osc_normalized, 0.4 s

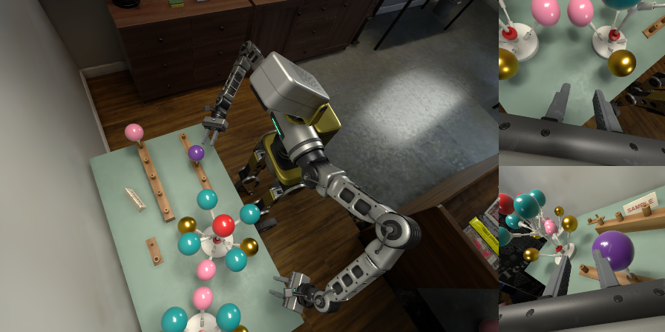R 324 -155 202, 60 76 -24, 66 -64 -40, 36. L 277 504 259, 41 -37 -84, -67 -74 0, 36. Base. Camera 508 417 1207, -29 -36 -89, -92 35 16

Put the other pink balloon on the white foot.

[0.292, -0.482, -0.079, -0.205, -0.041, 0.025, 0.35, 0.000, 0.000, 0.000, 0.000, 0.000, 0.000, 0.35, 0.000, 0.000, 0.000]
